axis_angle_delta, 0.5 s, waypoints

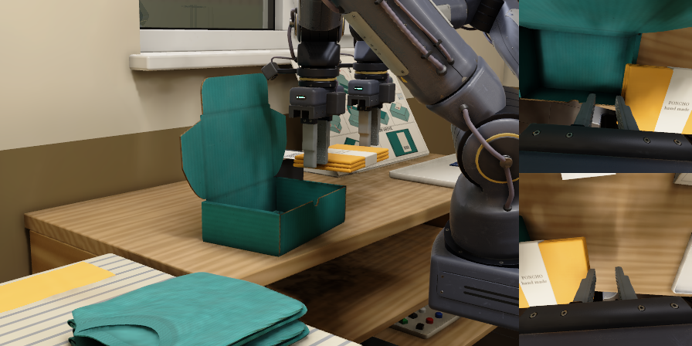R 406 -97 119, 0 -2 -100, 8 -100 2, 30. L 387 127 118, 0 1 -100, 9 -100 -1, 31. Base. Camera -221 1086 326, 59 -78 -20, -80 -60 1

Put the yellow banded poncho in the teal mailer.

right position: 0.6 15.5 -0.9; rotation: 0.91 -0.08 0.40 1.2; gripper: 3.2
left position: 0.6 14.8 -1.0; rotation: -0.67 -0.68 0.29 0.5; gripper: 3.2
base: 0.0 0.0 0.0
